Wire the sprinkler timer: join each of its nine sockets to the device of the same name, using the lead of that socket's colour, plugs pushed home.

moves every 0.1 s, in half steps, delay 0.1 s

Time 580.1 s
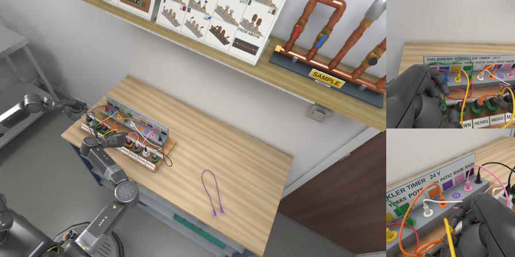C555 R425768418495571570599497510002t518534607i519556609m506545563r490543556l478542551e454737323 L381746428564572471459500409014t517473607i517432608m507457574r491460566l478461559e278744382

hold
hold
R501506497t502519488i504482487
R501512497499502503500t502522486i504480485
R501516497
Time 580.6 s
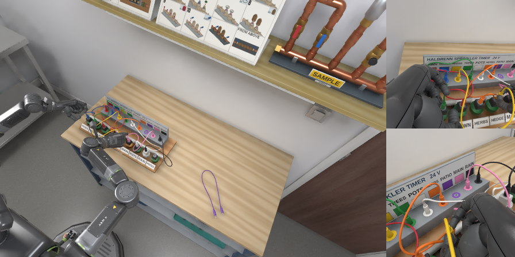C555 R425769418495571570599497510002t518534607i519556609m506545563r490543556l478542551e454737323 L381745428564572471459500409014t517473607i517432608m507457574r491460566l478461559e278744382

R501518497i504479485
R501518497
R501520497
R502522499
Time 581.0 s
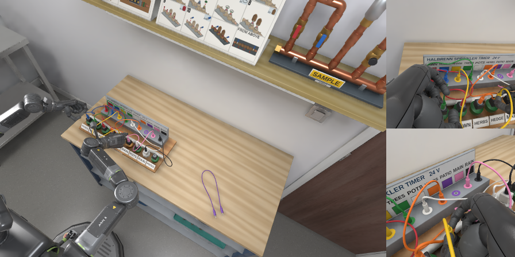C555 R425770418495572570599497510001t518534607i519556609m506545563r490543556l478542551e454738323 L381745428564572471459500409014t517473607i517432608m507457574r491460566l478461559e279744382

R502522499
hold
hold
hold
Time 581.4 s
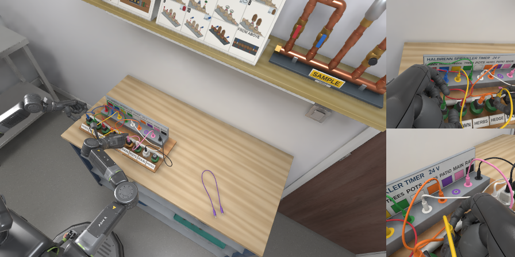C555 R425772418495571570599497510001t518534606i519556609m506545563r490543556l478542551e454739323 L381745428564572471459500409014t517473607i517432608m507457574r491460566l478461559e279744382

R501504497t502520488i503480486
R501492496500500500500t502518490i503482488
R501484496t502517490
R501478496t502517491i503483489
R503470495503502501500t502516491i503484489e500482500
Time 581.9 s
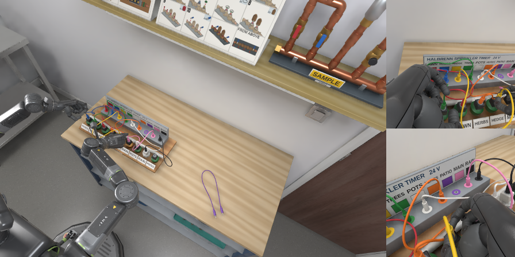C555 R425771418495572569599497511001t518534607i519556609m506545563r490543556l478542551e454739323 L381746428563572471459500409014t517473607i517432608m507457574r491460566l478461559e279744382

R503462495505502503500
R503460495505500503500
R500462494505500503500i503484490
R497470491i503485490
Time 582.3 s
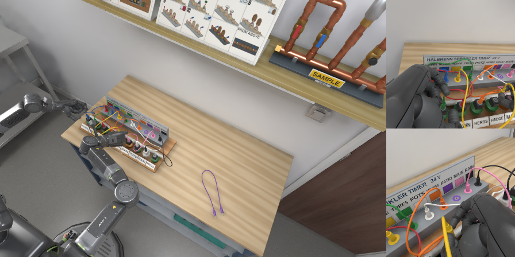C555 R425764418495570571599498510001t517534607i518556609m506545563r490543556l478542551e455735323 L381745428564572471459500409014t517473607i517432608m507457574r491460566l478461559e278744382

R493482485503500501500
R492502484
R494516487t502515492
R498528494e500512500
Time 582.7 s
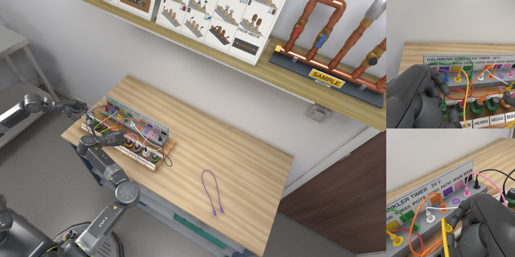C555 R424761416494569572600498510001t517534607i519556609m506545563r490543556l478542551e456735322 L381745428564572471459500409014t517473607i517432608m507457574r491460566l478461559e278744382

R501530497e498512501
R501528497e498512501
R501518497
R501508497
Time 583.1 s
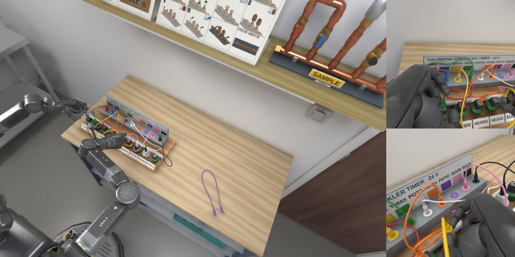C555 R424767416494569572600498510001t517534607i519556609m506545563r490543556l478542551e456737322 L381745428564572471459500409014t517473607i517432608m507457574r491460566l478461559e278744382

hold
hold
R504500501503500501500
R508500506504500505500
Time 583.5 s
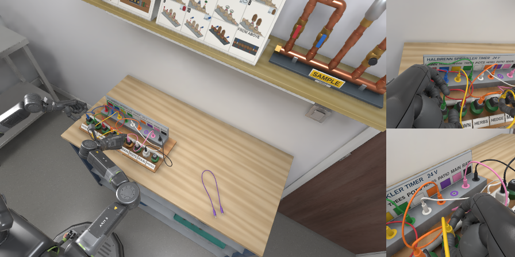C555 R424768416494569572599498510001t517534607i519556609m506545563r490543556l478542551e456738322 L381745428564572471459500409014t517473607i517432608m507457574r491460566l478461559e278744382

R511500509504500505500
R509500510
hold
hold
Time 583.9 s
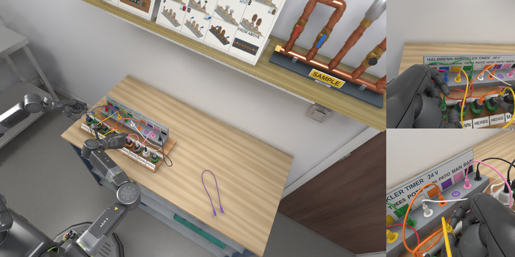C555 R426769418493567574600500510001t517534607i519556609m506545563r490543556l478542551e456739322 L381745428564572471459500409014t517473607i517432608m507457574r491460566l478461559e278744382

R502500499
R502502499501498502500
R502504499
R503506497
R503506497
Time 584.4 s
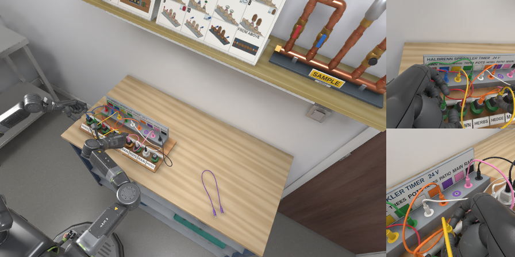C555 R425769418492567574599501510001t517534607i519556609m506545563r490543556l478542551e456739322 L381745428564572471459500409014t517473607i517432608m507457574r491460566l478461559e278744382

R504506499500500500500
hold
hold
hold
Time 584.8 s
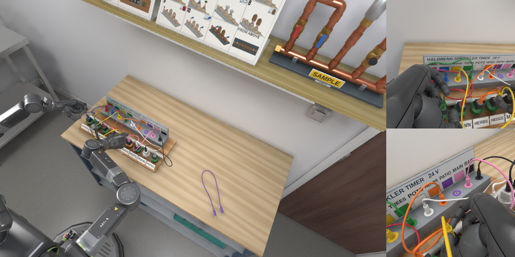C555 R426770418492567574599500510001t518534607i519556609m506545563r490543556l478542551e456740322 L381745428564572471459500409014t517473607i517432608m507457574r491460566l478461559e278744382

R499504498501500497500t502521487i504480485
R497506497501500496500t502522486i504479484
R497512497t503523486
R499514498i505478483
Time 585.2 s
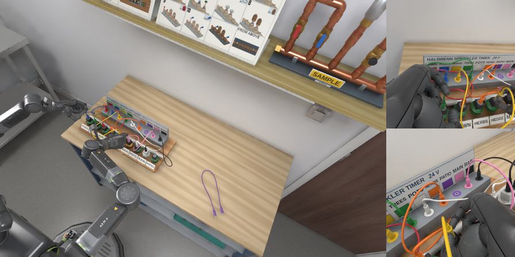C555 R425770418494567574599498510001t517534607i519556609m506545563r490543556l478542551e456740322 L381745428564572471459500409014t517473607i517432608m507457574r491460566l478461559e279744382

R499512498
R500514500
R500516500
R498516501
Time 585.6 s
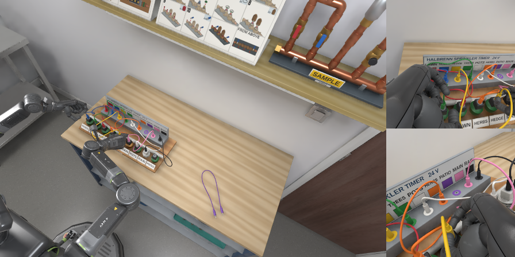C555 R425771418494566575599498510001t518534607i519556609m506545563r490543556l478542551e455741322 L381745428564572471459500409014t517473607i517432608m507457574r491460566l478461559e279744382

hold
hold
R499504498500500500500i505479484 Lt500498499i500503500
R501500497t501516490i503486489m500499502r500499502l500499501 Lt500497498i500503499
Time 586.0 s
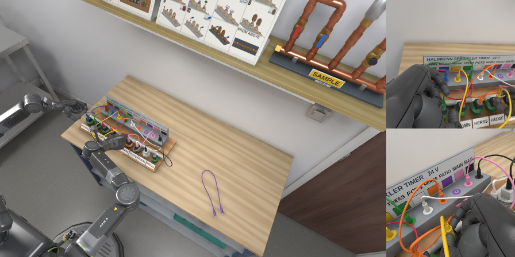C555 R425772418494566575599498510001t518534607i519556609m506545563r490543556l478542551e455741322 L381745428564572471459500409014t517473607i517432608m507457574r491460566l478461559e279744382

R500498494t500504497i500500496m500500506r500498506l501498505 Lt501487495i502512495m500500498r499499498l501500498
R501496491t500494500i499510499m500499510r500498509l501498506 L503496497t500498500i500502500m499500500r499500500l501500500
R503490482t499492501i498511499m500499509l501498507e509490495 L510494492t501493497i501508497m500500499r500500499l500500499
R504482473t499490502i498511501r500499504 L523492486500502500500t500505503i499496503m500500501r500500501l500500501
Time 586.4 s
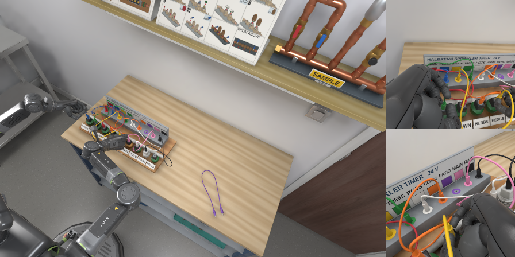C555 R425772418494567574599498510005t518532606i518560607m506544571r490541563l479540556e456741322 L381746428564572471459500409003t517466604i518440606m506457573r490460565l479461559e279744382

R509468463t499496500i498509500m500500502r500500502 L542488480501504502500t500503502m500500501
R515454455i498509500l500500501 L561486474
R515432455t500501499i498508500 L579484465503504501500
R512418460i499506500e516458491 L587482463502506499500
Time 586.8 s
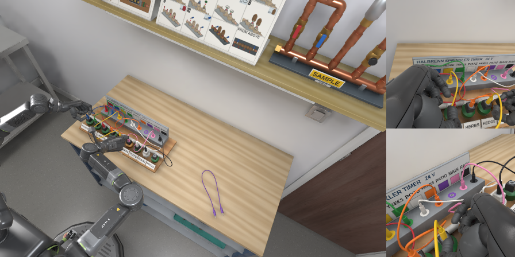C555 R426766412494567574599498510015t517526607i517569607m506543574r490540566l479539559e459738319 L390744425562572470457500410007t517469606i518437608m506457574r490460566l479461559e284744384

R511416471499500496500i500499501e512450492 L588484467500506500500
R520424479493500492500i500496501e511450490 L587484469500506500500
R541438478487500487500i500495500e519456481 L588484467501506502500
R561454474482500483500e525460475 L591484464501506502500
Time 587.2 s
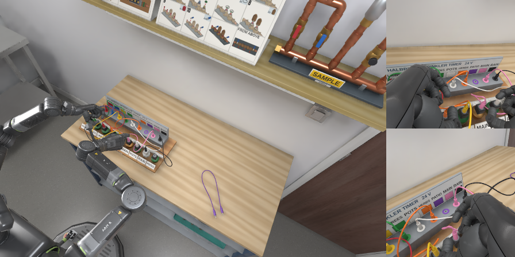C555 R430750406496569572599495510015t517526606i517570608m506543574r490540566l478539559e463729316 L408741418561572467453500412007t517469606i518437608m506457574r490460566l479461559e299742389

R577470466476500478500i500498500e531466467 L591482464502504499500e577480508
R589482462471500476500e534470462 L587484465502504499500
R592488461469498477500e533472460 L578482468502504499500
R593490463468498479500e531476460 L566486472500504500500
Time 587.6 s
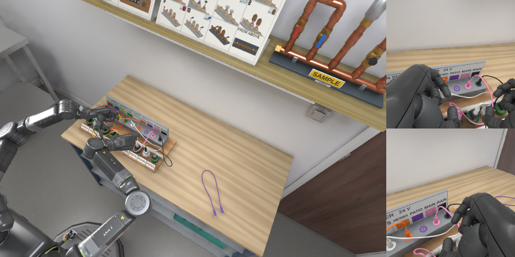C555 R447745399508581559597481513014t517526606i517567608m506543574r490540566l478539559e469721310 L427738411559573466450500414007t517469606i518437608m506457574r490460566l479461559e314738390

R591490464468498481500e527476462 L546490481500504500500
R591488464467498482500 L530492488
R589486464467498482500 L513494494
R591488462467498482500
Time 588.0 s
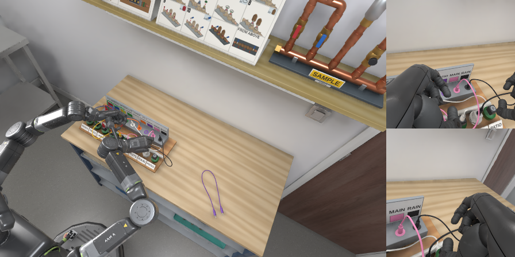C555 R466744390518591538594473520014t517526606i517567608m506543574r490540566l478539559e475716301 L436736407558573464448500415007t517469606i518437608m506457574r490460566l479461559e324736390

R591488462465498484500
R589490464464498487500e512482473
R590488466465498489500e508480479
R591488464465496489500e510484478
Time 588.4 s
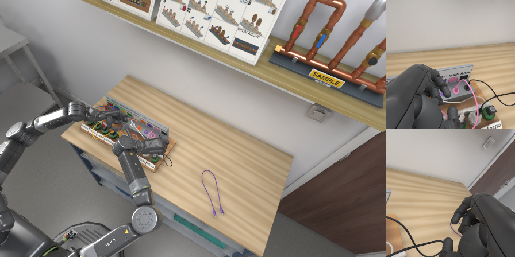C555 R486742382527595515590469529014t517526606i517567608m506543574r490540566l478539559e479713295 L436736407558573464448500415007t517469606i518437608m506457574r490460566l479461559e325736390

R589488464465496490500e506490481
R587490465466496492500e504492488
R580490467468496494500e502492493
R566490472473498496500
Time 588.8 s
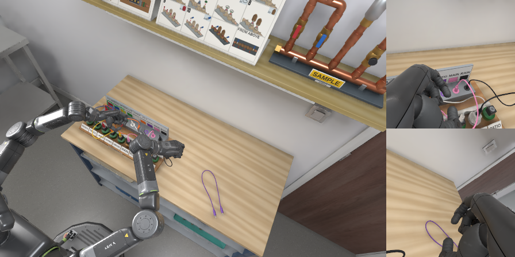C555 R505740374533594492588473539014t517526606i517567608m506543574r490540566l478539559e481710290 L436736407558573464448500415007t517469606i518437608m506457574r490460566l479461559e325736390

R548494480480498498500
R529494486487498498500
R512494492
R503494497
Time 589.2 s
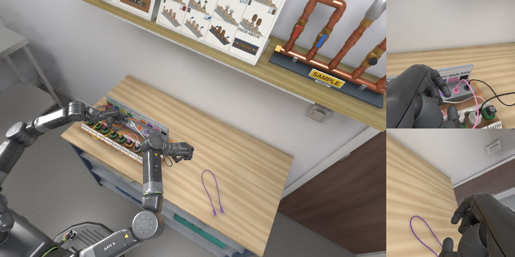C555 R515739370534592480587478544014t517526606i517567608m506543574r490540566l478539559e481710289 L436736407558573464448500415007t517469606i518437608m506457574r490460566l479461559e325736390

hold
hold
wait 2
R496498499
R494498500 L496498499
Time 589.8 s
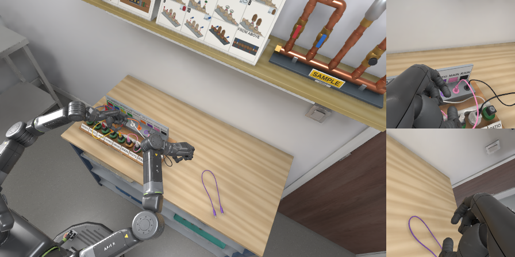C555 R515739370534592480587477544014t517526606i517567608m506543574r490540566l478539559e481710289 L436736407558573464448500415007t517469606i518437608m506457574r490460566l479461559e325736390

R494498500
L496498501
hold
hold
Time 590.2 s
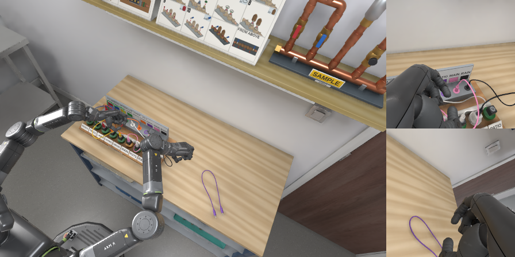C555 R514739370534592480587477544014t517526606i517567608m506543574r490540566l478539559e481710289 L436736407558573464448500415007t517469606i518437608m506457574r490460566l479461559e325736390

hold
B501499497
B506497485
B512495468
B518492452
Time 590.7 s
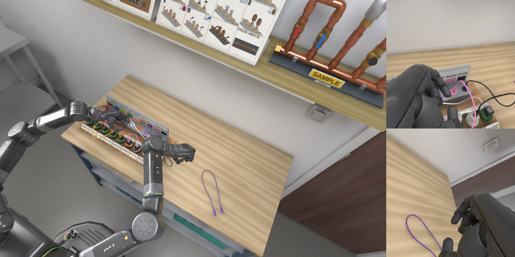C555 R518738366534592479588477541014t517526606i517567608m506543574r490540566l478539559e482710288 L440736406557573463445500416007t517469606i518437608m506457574r490460566l479461559e327736391

R506504500498500501500 B523489442
B526487435
B525487435
R496494495 B523488439
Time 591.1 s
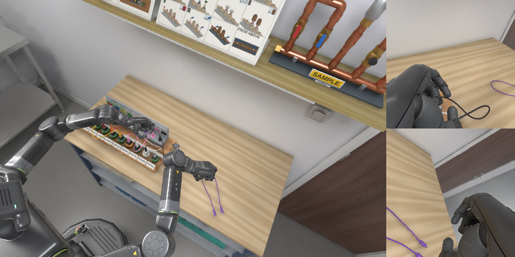C555 R542740343529592472594477525014t517526606i517567608m506543574r490540566l478539559e491710273 L473737395549573453431500427007t517469606i518437608m506457574r490460566l479461559e356736399

B519490449
B514493463
B507497481
hold
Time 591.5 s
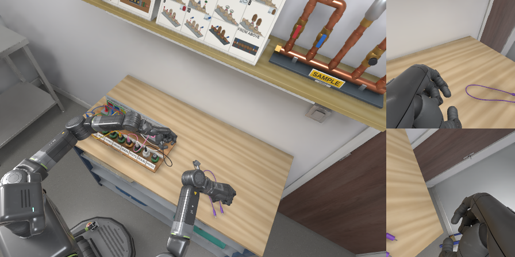C555 R558739320525592469597478512014t517526606i517567608m506543574r490540566l478539559e498709257 L496736382542573447422500437007t517469606i518437608m506457574r490460566l479461559e384736403

hold
hold
hold
hold
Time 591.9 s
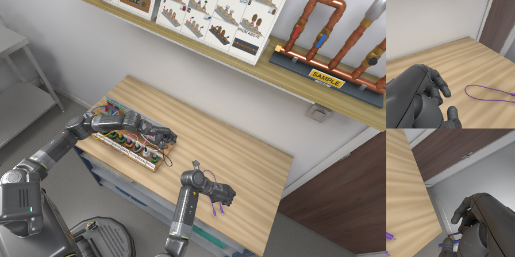C555 R556739320526592469597477512014t517526606i517567608m506543574r490540566l478539559e498709256 L495736382543573447422500437007t517469606i518437608m506457574r490460566l479461559e385736403

hold
hold
hold
R496508499498500501500t501503500i501496500
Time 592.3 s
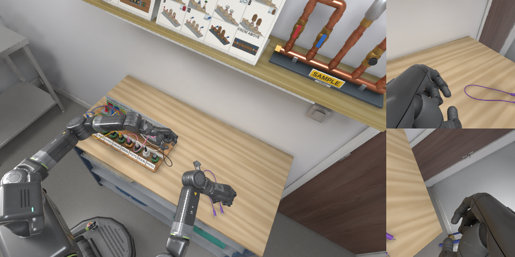C555 R557739320525592469597477512014t517526606i517567608m506543574r490540566l478539559e498710256 L496736382542573447422500438007t517469606i518437608m506457574r490460566l479461559e385736403

R497524499494500502500t500502500i500497499
R498546501489498504500t501509497i502491496m500500498r500500498l501500498
R498564501485498505500t500503500i500499500m500501500r500500501l501500500
R498582501481498506500t500505498i501494498m500500499r500500499l500500499
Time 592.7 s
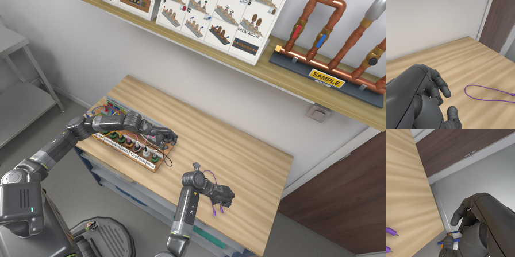C555 R557746320524590464597480514005t518532605i518561606m506543573r490540565l479539558e498712257 L496736382543573447422500438007t517469606i518437608m506457574r490460566l479461559e385736403

R496592499477498508500t500497502i499503502m500500501r500500501l500500501e501532529 L497498499
R496596499478496509500t500498501
R496598499480496509500
R498590501484498508500
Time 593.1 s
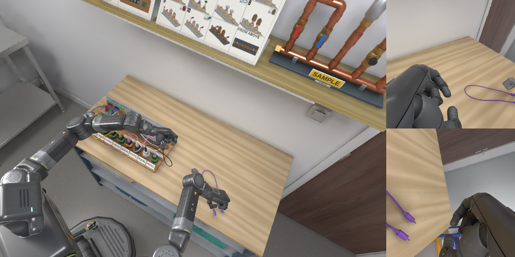C555 R557765320519585451598489518007t518531606i518563608m506543574r490540566l479539559e499718262 L496736382543573447422500438007t517469606i518437608m506457574r490460566l479461559e385736403

R498582501485498507500
R497566499491498505500
R497550499494498502500
R497530499
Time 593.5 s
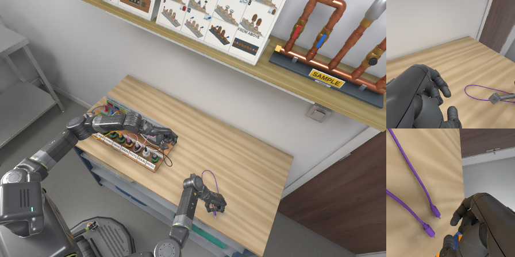C555 R557781319516581444598495520008t518531606i518563608m506543574r490540566l479539559e499727267 L496736382543573447422500438007t517469606i518437608m506457574r490460566l479461559e385736403

R497516499
R497506499
hold
hold
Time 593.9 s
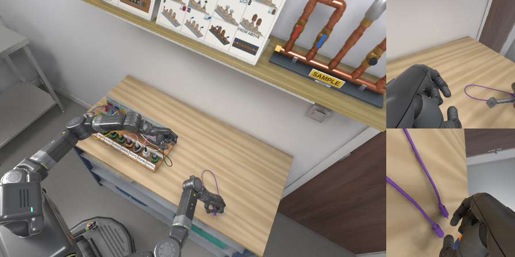C555 R556785319516581443598495520008t518531606i518563608m506543574r490540566l479539559e499730268 L496736382543573447422500438007t517469606i518437608m506457574r490460566l479461559e385736403

hold
R498504501e498498507
R498510501
R496516499
R493518498500498500500
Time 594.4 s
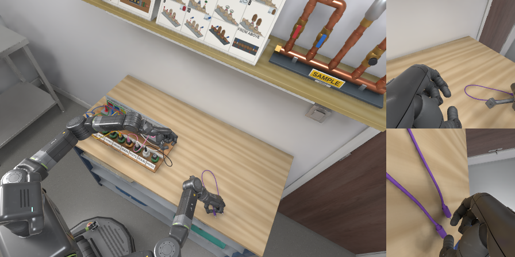C555 R556787320516581443598495521008t518531606i518563608m506543574r490540566l479539559e499730268 L496736382543573447422500438007t517469606i518437608m506457574r490460566l479461559e385736403

R489516497
R486510496
R482506496
R482504496
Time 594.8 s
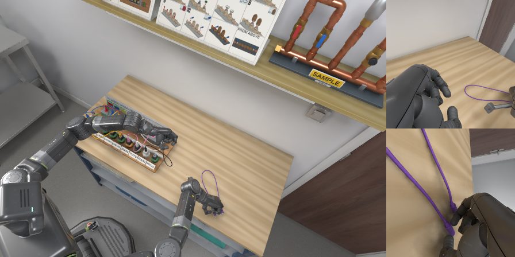C555 R554791319517581443598495521008t518531606i518563608m506543574r490540566l479539559e499732268 L496736382543573447422500438007t517469606i518437608m506457574r490460566l479461559e385736403

R484502497
R489500497
R491500499
R495498497
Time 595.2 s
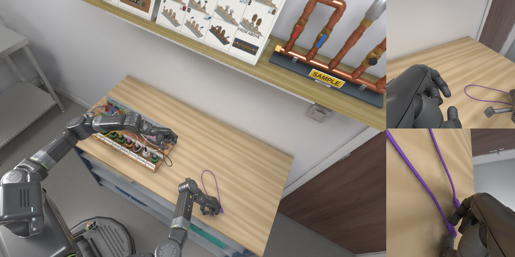C555 R552791319517581443598495521007t517531606i518563608m506543574r490540566l479539559e499732266 L496736382543573447422500438007t517469606i518437608m506457574r490460566l479461559e385736403

hold
hold
hold
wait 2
R499498498t500499501
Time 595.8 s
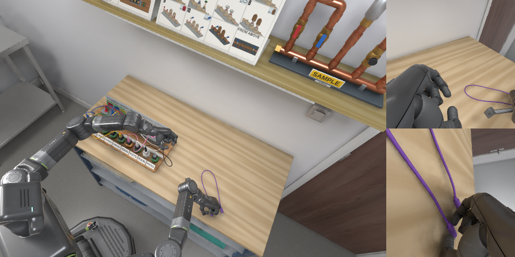C555 R552791319517581443598495521007t517531606i518563608m506543574r490540566l479539559e499732266 L496736382543573447422500438007t517469606i518437608m506457574r490460566l479461559e385736403

hold
hold
hold
hold
